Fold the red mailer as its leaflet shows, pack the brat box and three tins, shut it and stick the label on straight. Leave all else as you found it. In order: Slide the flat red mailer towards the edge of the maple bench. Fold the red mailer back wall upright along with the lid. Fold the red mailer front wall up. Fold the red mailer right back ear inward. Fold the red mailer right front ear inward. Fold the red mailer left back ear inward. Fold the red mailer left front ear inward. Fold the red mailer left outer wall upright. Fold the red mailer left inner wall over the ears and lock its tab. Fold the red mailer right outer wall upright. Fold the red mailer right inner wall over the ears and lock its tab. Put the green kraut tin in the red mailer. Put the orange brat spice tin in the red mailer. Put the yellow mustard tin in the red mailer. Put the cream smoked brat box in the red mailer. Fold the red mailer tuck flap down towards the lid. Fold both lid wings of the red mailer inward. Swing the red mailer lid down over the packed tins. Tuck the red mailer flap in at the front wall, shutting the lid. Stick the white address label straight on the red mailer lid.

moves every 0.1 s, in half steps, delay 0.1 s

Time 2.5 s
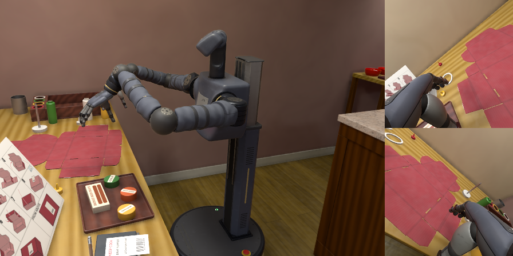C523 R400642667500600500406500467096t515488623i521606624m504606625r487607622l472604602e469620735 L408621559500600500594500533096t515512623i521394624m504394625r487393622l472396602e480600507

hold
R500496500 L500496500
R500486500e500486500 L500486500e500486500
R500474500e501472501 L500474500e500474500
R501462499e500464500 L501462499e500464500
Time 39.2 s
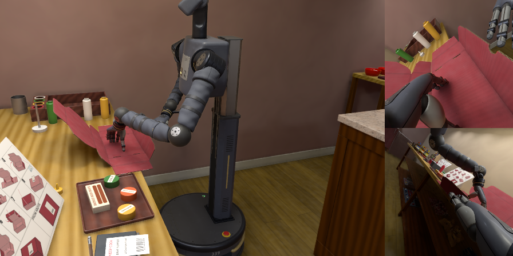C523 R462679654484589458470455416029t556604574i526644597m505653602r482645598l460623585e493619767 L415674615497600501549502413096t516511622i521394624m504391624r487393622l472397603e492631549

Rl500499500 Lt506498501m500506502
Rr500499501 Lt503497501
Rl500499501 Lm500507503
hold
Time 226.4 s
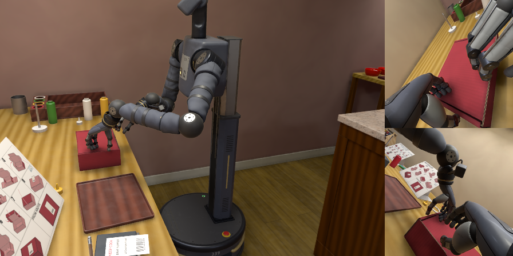C523 R424643591461583460446444437025t514527624i521567625m504567625r487567621l472569609e466647700 L408654566500600500593500462051t515487624i521421625m504420625r488419622l472417609e503610525

R464500513527484479500 L500504500i501500500
R464500513527486479500
R464500513525486480500
R465502512525484480500 Li500499500
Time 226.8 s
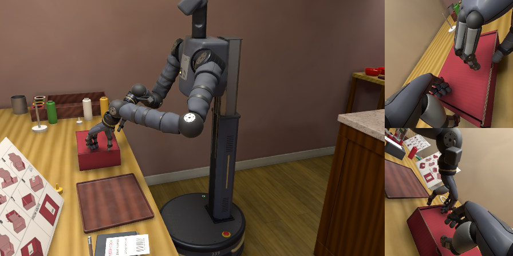C523 R416644595478594475447466422025t514527624i521567625m504567625r487567621l472569609e449640699 L408654566499600500593500462051t515487624i521421625m504420625r488419622l472417609e503610525

R462502512525484480500 Lm500500501
R464504511527484482500
R467508511524486482500
R477522507516492488500
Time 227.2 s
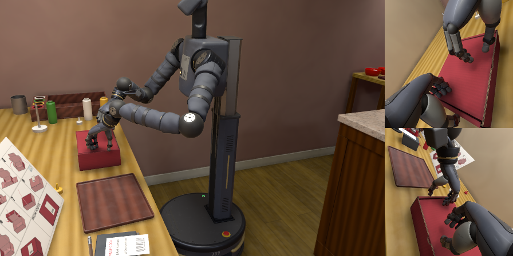C523 R409645598494599492454490412025t514527624i521567625m504567625r487567621l472569609e437632695 L408654566499600500593500462051t515487624i521420625m504420625r488419622l472417609e503610525

R489532502507496493500
R497524500503498497500 Lm500499501
R500508500
hold
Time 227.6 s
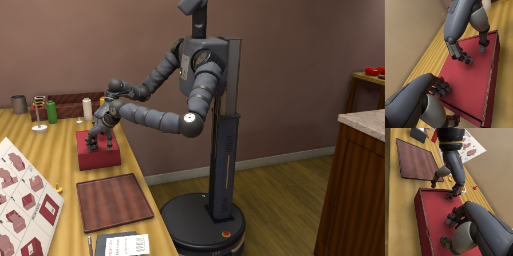C523 R406650599500600500458500409025t514527624i521567625m504567625r487567621l472569609e434629694 L408654566499600499593500462051t515487624i521420625m504420625r488419622l472417609e503610525

hold
R500516500
R500530500 L501500501t500496500i500504500m500504500r500504500l500504500
R499534501 L501482501t500488500i500512500m500512500r500512500l500512500
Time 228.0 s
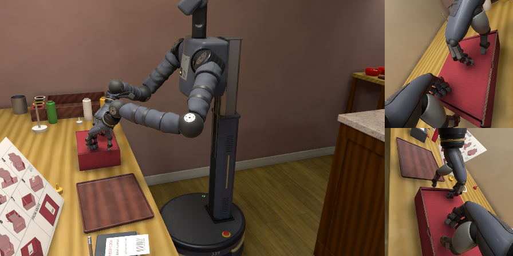C523 R406652599500600500458500409025t514527624i521567625m504567625r487567621l472569609e435630694 L408654566499600499593500462051t515486624i521420625m504420625r488419622l472417609e503610525

R497528500 L503458497t500497500i500501500m500501500r500506500l500506500
R499518501 L513440478501496504500t501486498i500506499m500503499r500505500l500505500
R500514503t501499501i500503501m500503501r500501500l500501500 L527438455501492510500t502474493i499513497m500507498r500503500l500503500
R500494503m500504501 L541456432502488514500t500498500i500505500m500505500
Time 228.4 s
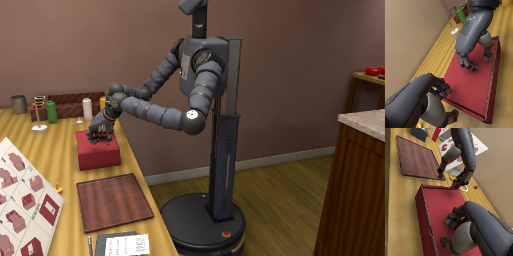C523 R406654599500600499458499409024t514527624i521566625m504565625r487567621l472569609e436631695 L410644563497600500593502464031t515473623i521429625m504426625r488428622l472426609e504607523

R497468503t501500500i500501500m500502500r501500500 L552474417502486517500t499505502m500500501
R486430505500494500500r500499500 L558482412502484520500t499512504m500500501
R475406511500486500500t500501500i500499500m500499500 L561482412502484520500t500505501
R459404520500478500500 L559482413502484520500
